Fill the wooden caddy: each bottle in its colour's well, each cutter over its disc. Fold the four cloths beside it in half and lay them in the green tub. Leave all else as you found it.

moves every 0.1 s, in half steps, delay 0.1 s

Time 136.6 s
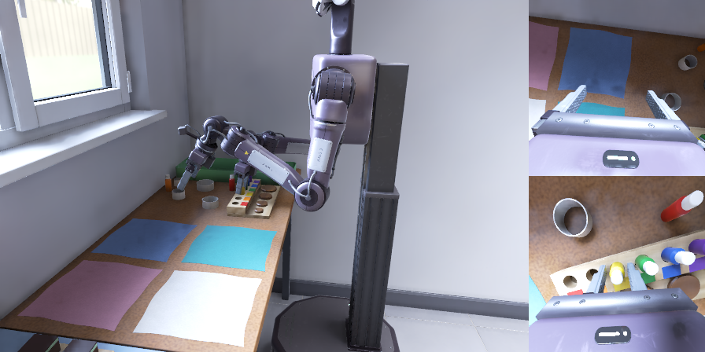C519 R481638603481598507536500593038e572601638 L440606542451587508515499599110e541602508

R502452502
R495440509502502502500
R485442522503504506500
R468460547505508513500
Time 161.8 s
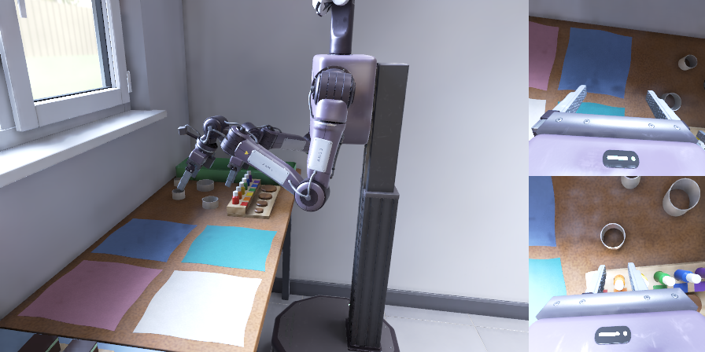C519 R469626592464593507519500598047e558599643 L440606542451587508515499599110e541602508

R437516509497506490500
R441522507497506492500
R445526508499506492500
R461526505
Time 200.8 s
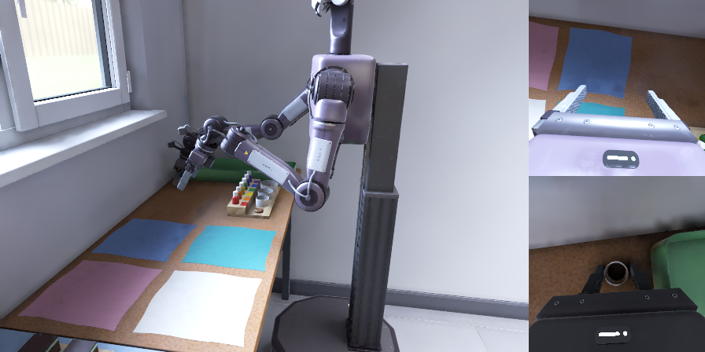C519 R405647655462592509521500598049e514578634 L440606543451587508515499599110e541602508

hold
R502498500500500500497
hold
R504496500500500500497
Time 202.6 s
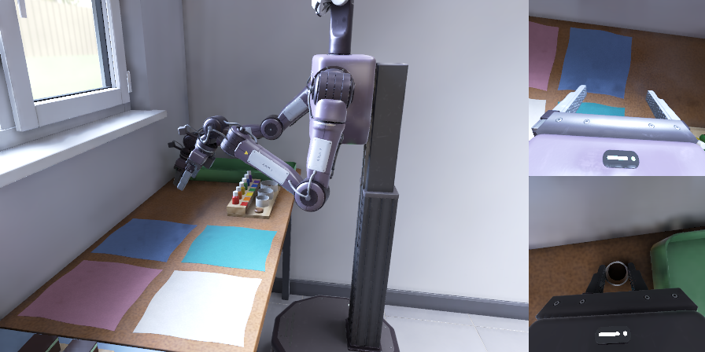C519 R405647655462592508521500598039e514578634 L440606543451587508515499599110e541602508

hold
R507474493
R516452486
R534450472
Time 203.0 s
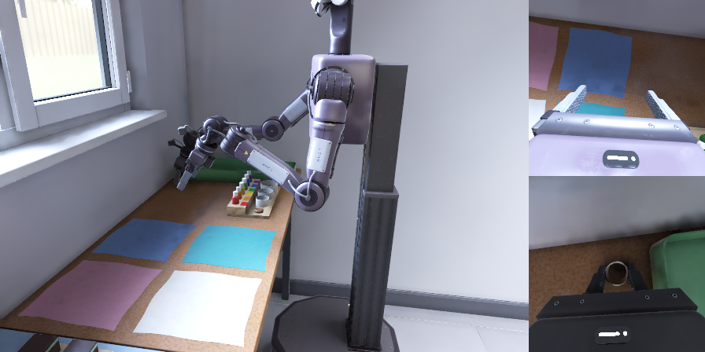C519 R406644654462592508521500598039e515579633 L440606543451587508515499599110e541602508

R549458459
R561468447
R568476440
R570480438
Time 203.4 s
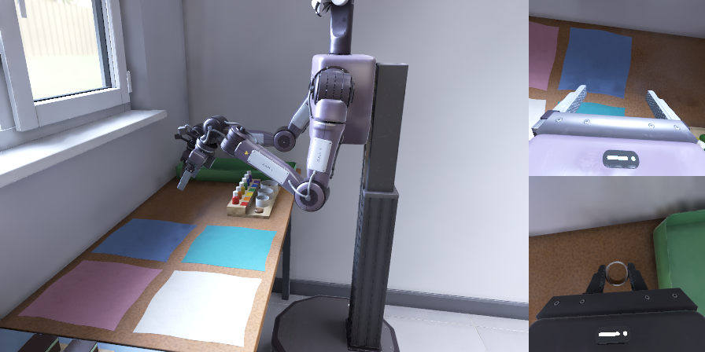C519 R417635644462592509521500598039e527589630 L440606542451587508515499599110e541602508

R568480440
R570482440
R570482440
R570482440
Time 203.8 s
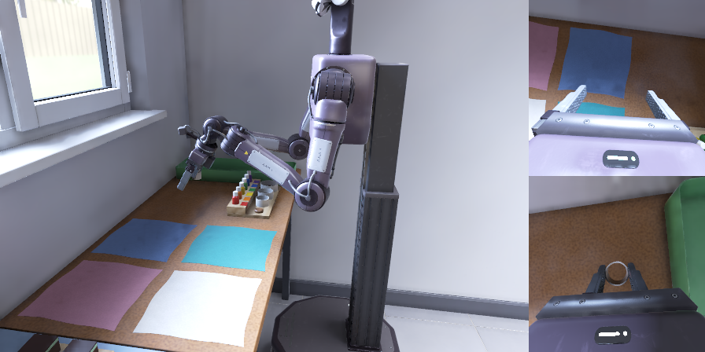C519 R430632633461592509521500598039e541597628 L440606542451587508515499599110e541602508

R570482440
R570482440
R568480440
R567480442
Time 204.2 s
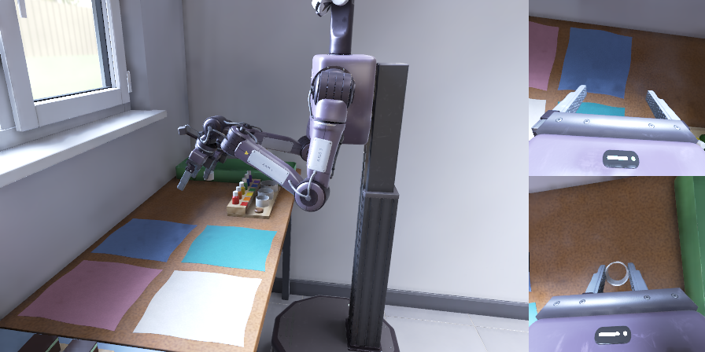C519 R447627618461592509521500598039e552600632 L440606542451587508515499599110e541602508

R569482442
R570484440
R570484440
R569490442
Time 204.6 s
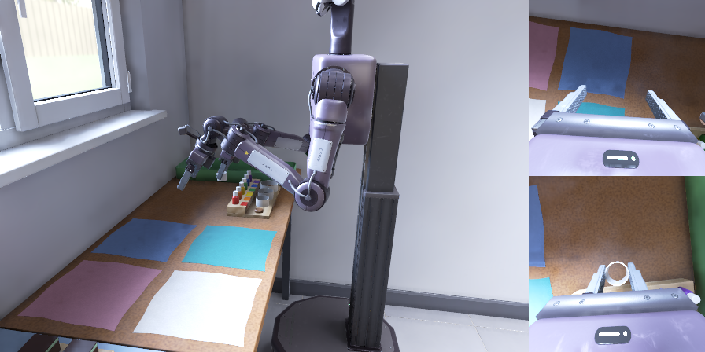C519 R463623604462592509521500598039e557600642 L440606542451587508515499599110e541602508

R569496442
R570500440
R570500440
R570500440
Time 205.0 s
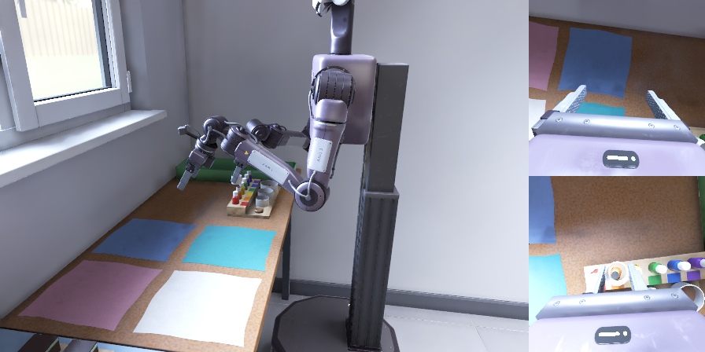C519 R478622592462592509521500598039e556596651 L440606543451587508515499599110e541602508

R570502440
R565516443
R560536451
R547556461
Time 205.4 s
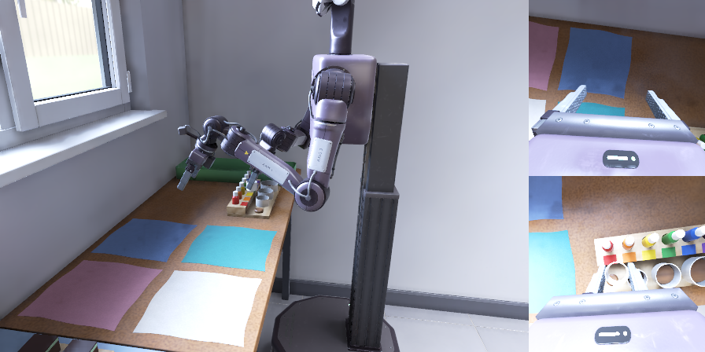C519 R493625579462592509521499598039e548593655 L440606542451587508515499599110e541602508

R534568472
R520560484
R509542493
R502522498
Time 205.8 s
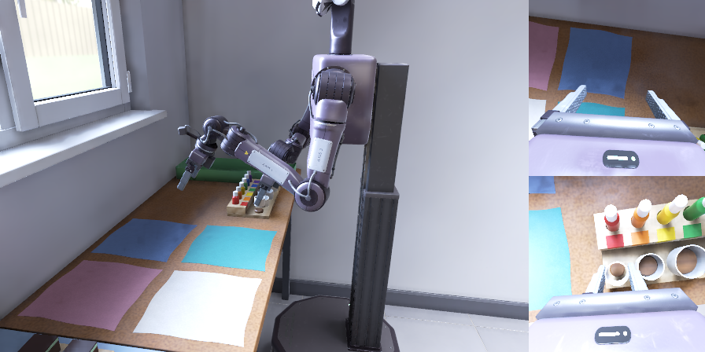C519 R499637574462592509521499598039e546592655 L440606542451587508515499599110e541602508

hold
R502500500
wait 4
R500500500
hold
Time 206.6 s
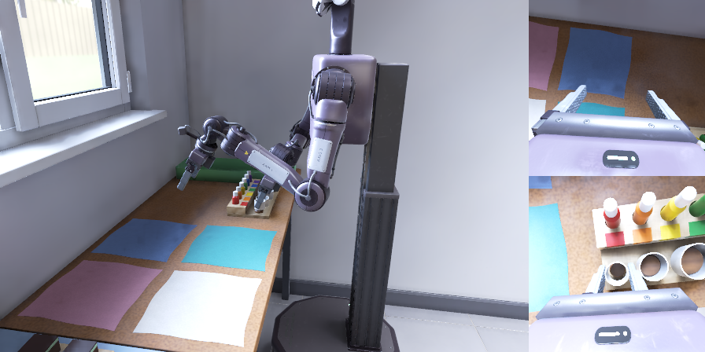C519 R499640574462592509521500598039e547592655 L440606542451587508515499599110e541602508

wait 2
R502500500
R500502502
R498506502
R500508502
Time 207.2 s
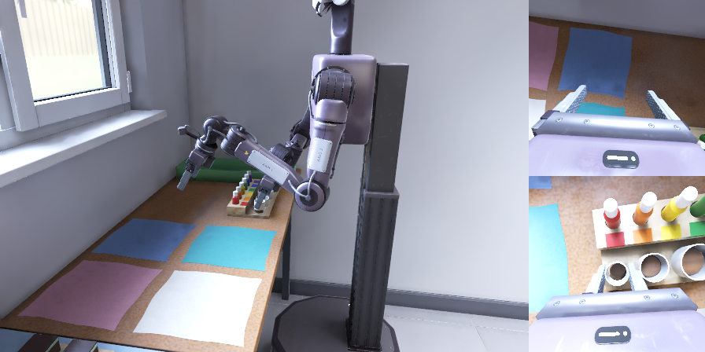C519 R499640574462592508521500598039e547593655 L440606542451587508515499599110e541602508

R502508500
R502506500
R502506498
R502508498
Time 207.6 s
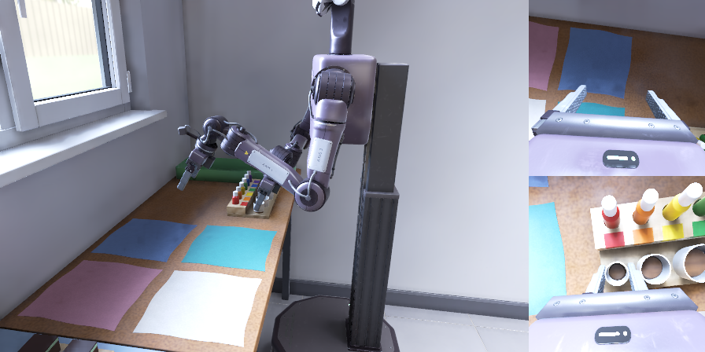C519 R498642574462592509521500598039e547593654 L440606542451587508515499599110e541602508

R502508500
R502508500
R502508500
R502498500
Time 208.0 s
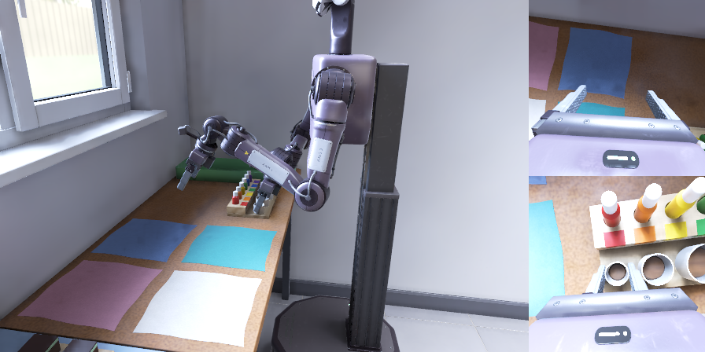C519 R498644574462592508521500598039e548593654 L440606542451587508515499599110e541602508

hold
hold
R502500500
hold
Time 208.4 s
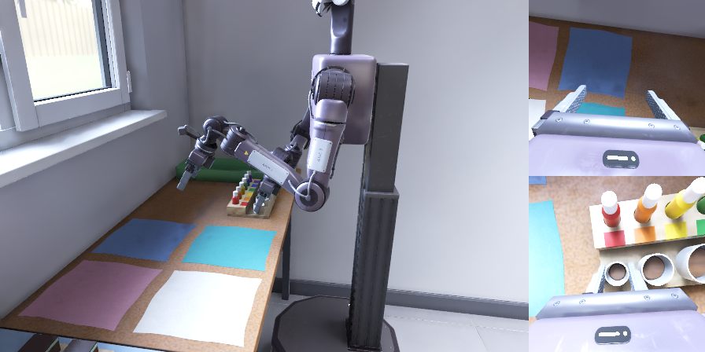C519 R498644574462592509521500598039e548593654 L440606542451587508515499599110e541602508

hold
R502500500500500500508
hold
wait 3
R502498500
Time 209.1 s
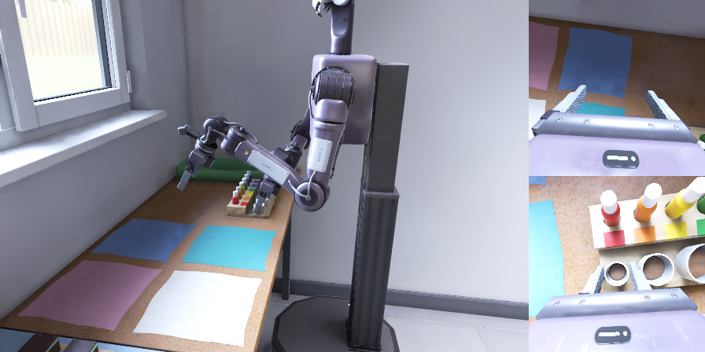C519 R498644574462592509521500598047e548593654 L440606542451587508515499599110e541602508

hold
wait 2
R502472500
R502446500
R502436500
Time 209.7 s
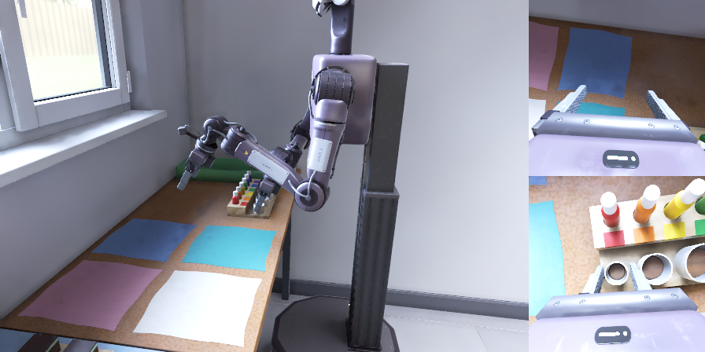C519 R498642574462592508521500598047e547593655 L440606542451587508515499599110e541602508

R502442500
R502464498
hold
R500498500
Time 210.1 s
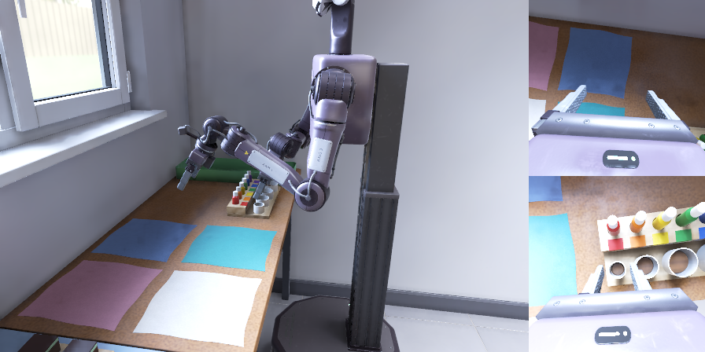C519 R498630574462592508521500598047e545592654 L440606542451587508515499599110e541602508

hold
hold
B500506500
B499517500
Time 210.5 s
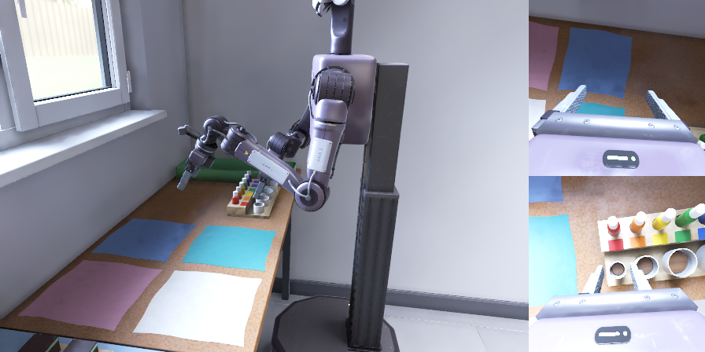C519 R498630574462592508521500598047e545592654 L440606542451587508515499599110e541602508

B498529499
B497539499
B497548499
B497554499
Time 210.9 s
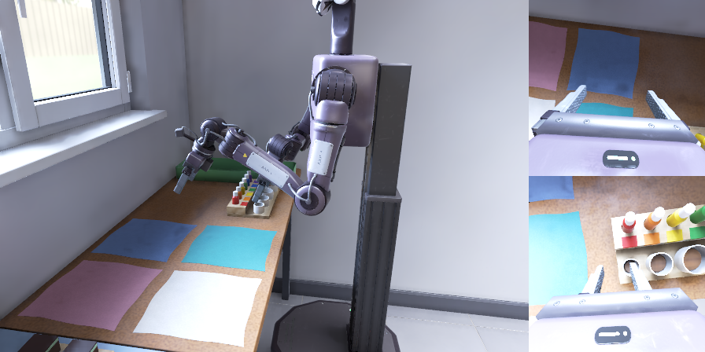C519 R497630564462592508521500598047e544592643 L439606532451587508515500599110e540602497

B497557499
B496558499
B496558499
B496555499
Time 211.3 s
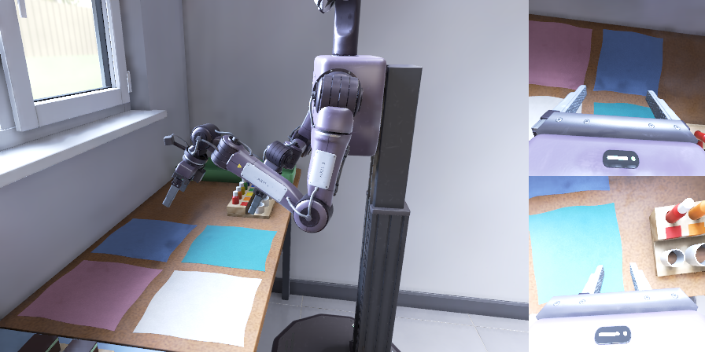C519 R495630538462592509522500598047e543592618 L436606507451587508515499599110e537602472

B497549499
B498541499
B498532499
B499521499
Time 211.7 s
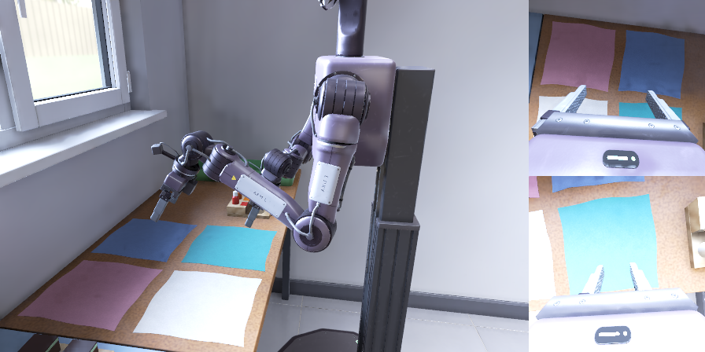C519 R493630516462592509522499598047e541592596 L435606484451587509516499599110e535602450

B500509500
hold
hold
hold
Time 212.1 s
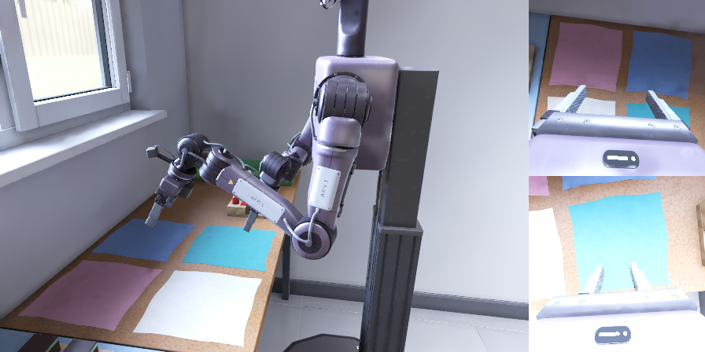C519 R492630511462592509522500598047e541592591 L434606479451587508516499599110e534602444

hold
hold
hold
hold
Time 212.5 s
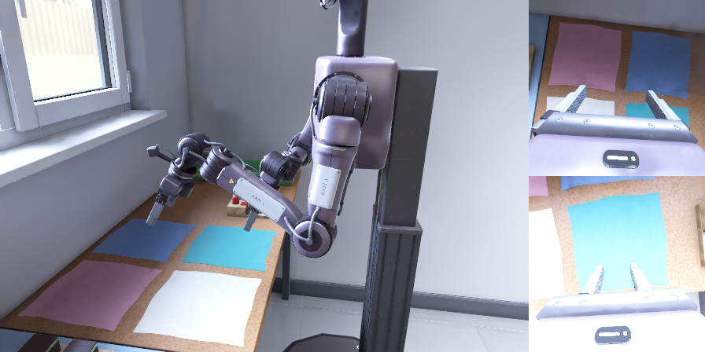C519 R492630511462592509522500598047e540592591 L434606480451587508516499599110e534602445

hold
R499504508502492500503 L508504501504492498460
R494508515506484499500 L514510502508486499460
R491512521508476497500 L520516502510480497460
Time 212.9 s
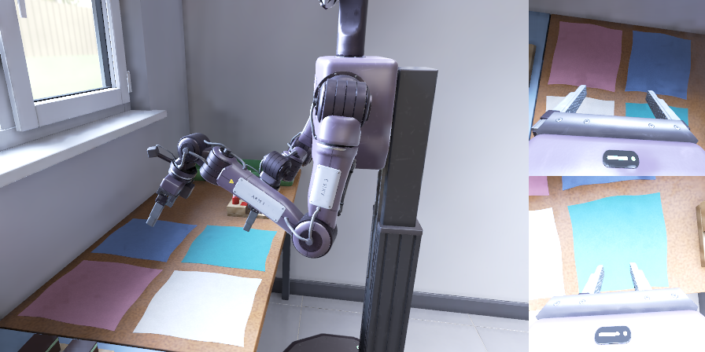C519 R492631512462592508520499598047e541592591 L434607480451587508513498599110e535602445

R489516527508472497500 L522520501513474495500
R489518529510470497500 L522522501515472496500
R489516527510468497500 L524522503515472496500
R489514527510468497500 L524522503515472496500
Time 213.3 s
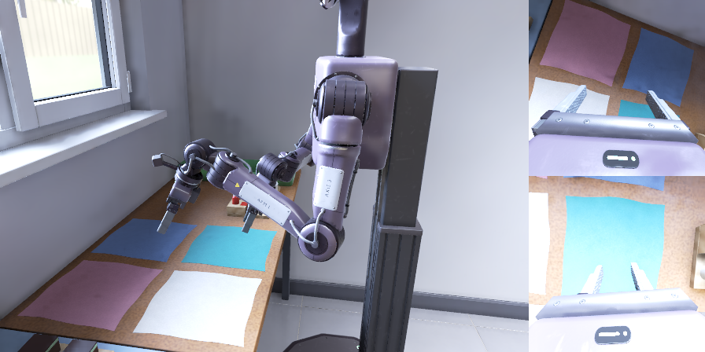C519 R489634517462592507499492600050e549593594 L438611480452587508495488599110e538602441

R491512525510470497500 L524522501515474496460
R493508521510470497500 L524522501515474496466
R494506517508470497500 L524522503513472495500
R494504515508470497500 L526524505513472495500
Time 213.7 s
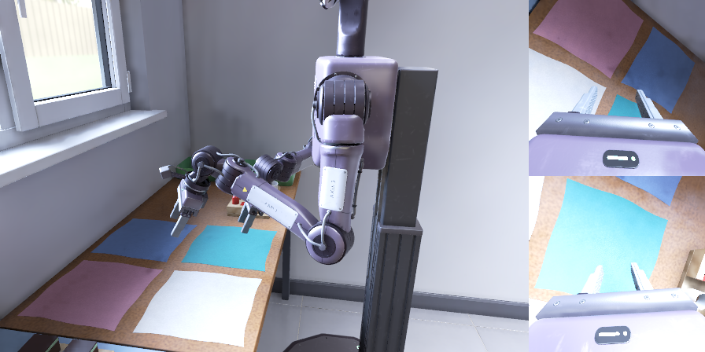C519 R487637523463593505475485596050e558595594 L443616481453588508474478594070e543602437

R494504515510468497500 L528526505513472493500
R496504518510468497500 L529526508511472491500
R496504518510470497500 L531528510509474489500
R496504516510470497500 L533528510509474489500
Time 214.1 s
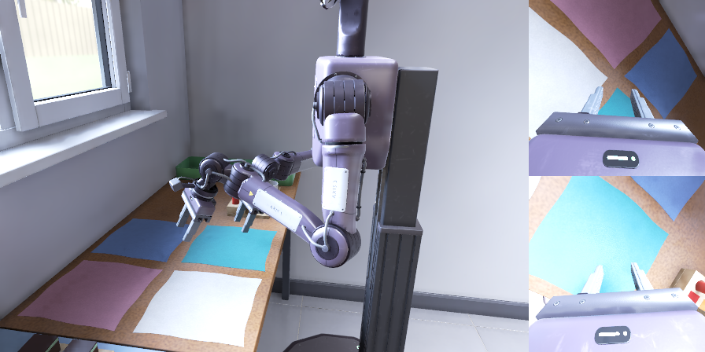C519 R485638526465594503452479585050e565596591 L449622482456590506453471583050e544601432

R494504517510470497500 L533528512509472489500
R496504518510470497500 L533528512509472489500
R496504518510470497500 L533526512509472489500
R496504518510470497500 L533528510510474487500
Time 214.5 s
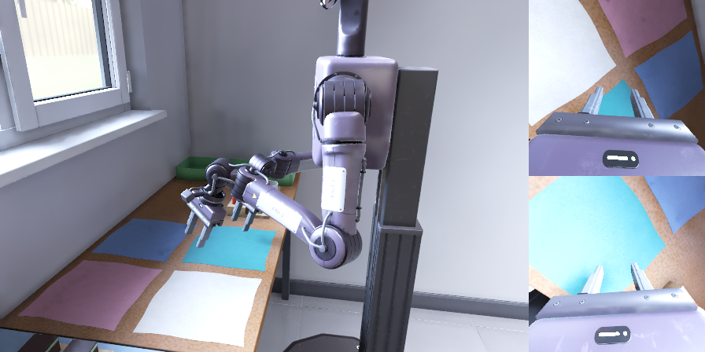C519 R484639530466594503434474570050e570597588 L456629485463593504434470569050e544600430

R496504518511470495500 L531528510510474487500
R494504515509470495500 L533528512509472489500
R496504516509470495500 L533526512507472489500
R498508516507472491500 L529526511504474484500
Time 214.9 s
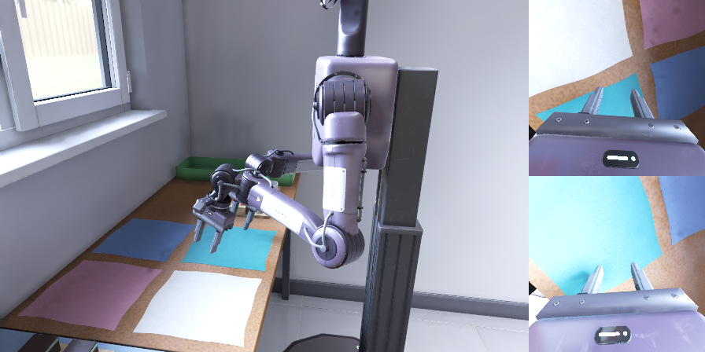C519 R482641534469595502418472551050e574599582 L463635487471595504419473551050e545601430

R498512514504476484500 L527524513502476482500
R501514512503478478500 L524524515500478480500
R503516512503480476500 L525524513501478478500
R505516513503480474500 L526524515501478478500
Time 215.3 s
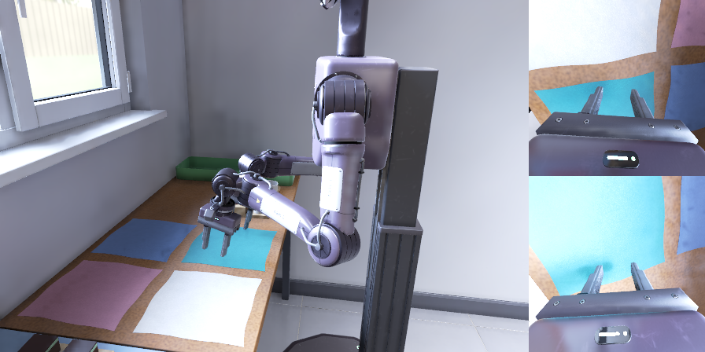C519 R482643537480598500407481532050e576602567 L469641490483599501407484534050e542601433

R505514513501480476500 L526522515498478480500
R503510510500484482500 L521516511498482486500
R503508506501490488500 L513512506499488490500
R504502504501496494500 L508506503501494494500
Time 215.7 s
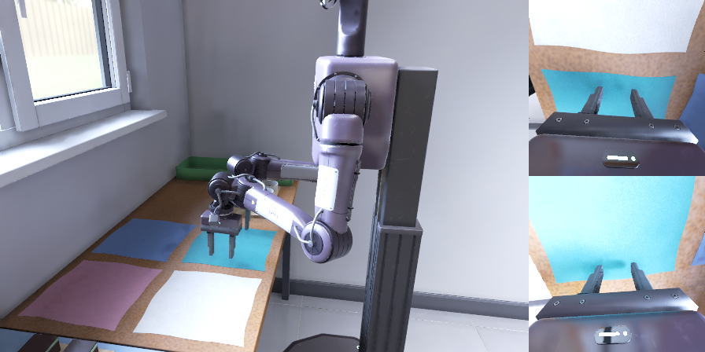C519 R482647540497600499402497518050e571602554 L473646493497600499402498519050e540602438

L504500502
hold
R500500498
hold
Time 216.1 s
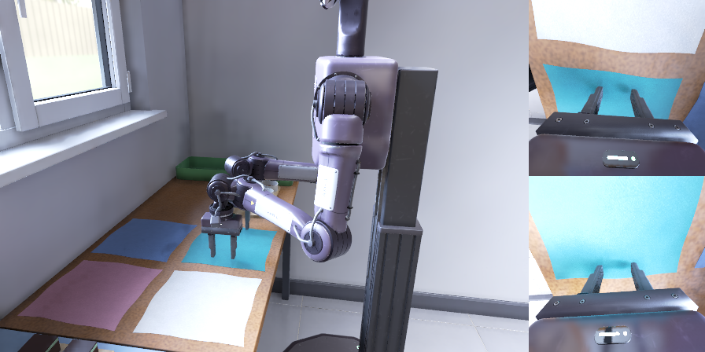C519 R483647540500600499401500516050e570602553 L474647494500600500401500516050e540602439

hold
hold
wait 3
R504504500 L502504500
R506510499 L504510498
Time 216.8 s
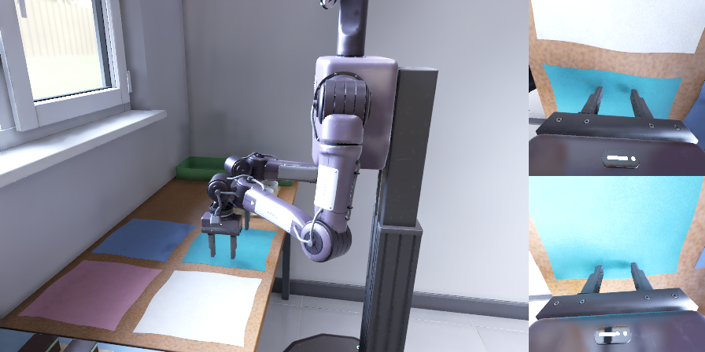C519 R482647540500600499401500517050e570602553 L474647494500600500401500516050e540602439

R508512499 L504512498
R508510499 L504510498
L504506498
hold
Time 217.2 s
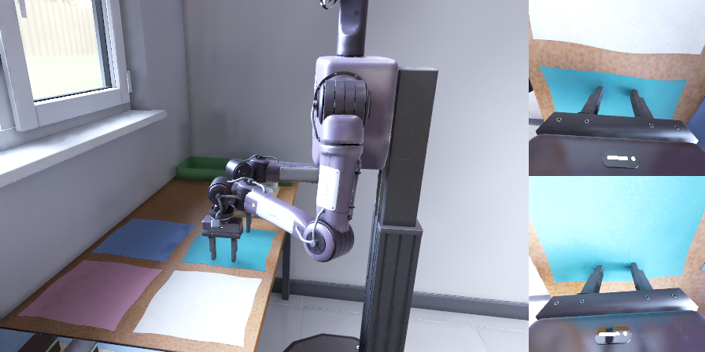C519 R484650540500600499401500517050e571602555 L475650493500600500401500516050e542602440

R500500500
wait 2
R502502500
R502504500 L500502500
R502506500 L500504500
hold
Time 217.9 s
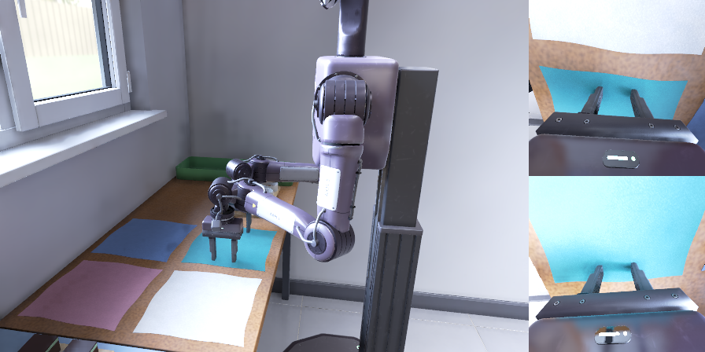C519 R484650540500600499401500517050e571602555 L475650493500600500401500516050e542602440

hold
L502502500500500500497
L502502500500500500490
L500504500500500500490
L500502500500500500490
L502502498500500500504
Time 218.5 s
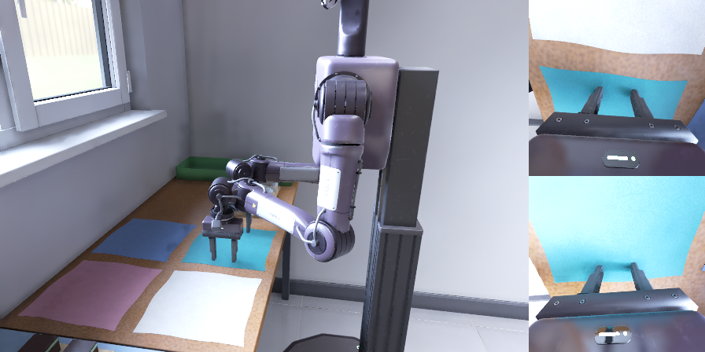C519 R484650540500600500401500517050e571602555 L475650493500600500401500516050e542602440

hold
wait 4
R502506500500500500494 L502504500500500500494
hold
hold
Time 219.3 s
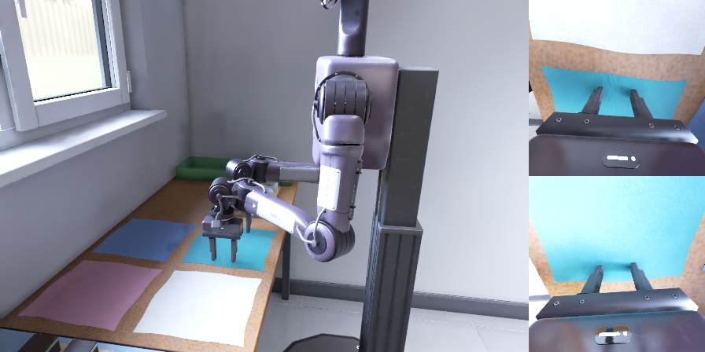C519 R484650540500600500401500517050e571602555 L475650493500600500401500516049e542602440

R502504500
R502504500500500500494
R502506500 L502502500500500500494
R502506500500500500494
